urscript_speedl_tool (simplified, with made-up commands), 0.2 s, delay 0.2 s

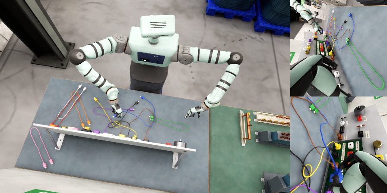R -144 1139 279, -34 87 -36, 72 0 -69, 7, tips 15 26 90, 15 53 91, 6 38 53. L 410 1117 269, 1 86 -50, 100 0 1, 61, tips 13 11 103, 13 -89 104, 6 -36 62. Base. Camera 1290, 6 93 35, 100 -6 0

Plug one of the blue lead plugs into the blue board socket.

right: speedl(in_tool([0.003, 0.004, -0.003, 0.00, 0.00, 0.00]), a=5)
right: rq_move(255)
right: set_thumb([0.000, 0.000, 0.000])
right: set_index([0.000, 0.000, 0.000])
right: set_middle([0.000, 0.000, 0.000])
left: speedl(in_tool([0.001, 0.005, 0.001, 0.00, 0.00, 0.00]), a=5)
left: rq_move(64)
left: set_thumb([0.000, 0.000, 0.000])
left: set_index([0.000, 0.000, 0.000])
left: set_middle([0.000, 0.000, 0.000])
set_base([0.001, -0.037, 0.00])
